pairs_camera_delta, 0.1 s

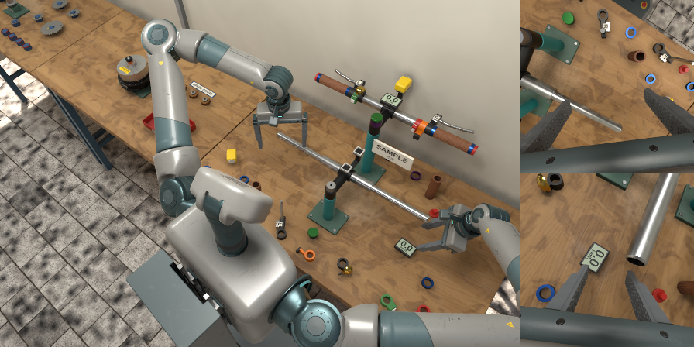R 511 198 1269, -28 32 91, 38 -83 41, 65. L 70 -97 1309, 10 57 81, -99 3 10, 128. Base. Camera 1279, -9 -57 -82

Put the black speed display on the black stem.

R: position x=-8 y=+2 z=-2 rotation rx=+1.5 ry=+1.8 rz=+12.1 | L: position x=+0 y=+0 z=+0
